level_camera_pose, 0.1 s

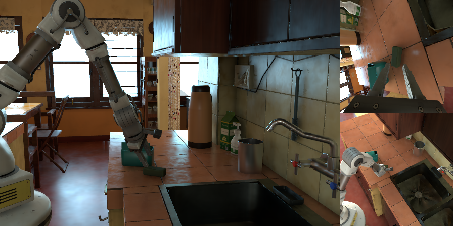R -82 352 1159, 23 76 61, -27 65 -71, 36. Camera 599, 0 15 99, 100 0 0
R479588540523576561473565429036

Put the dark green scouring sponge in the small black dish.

R480589541523576561473565429036
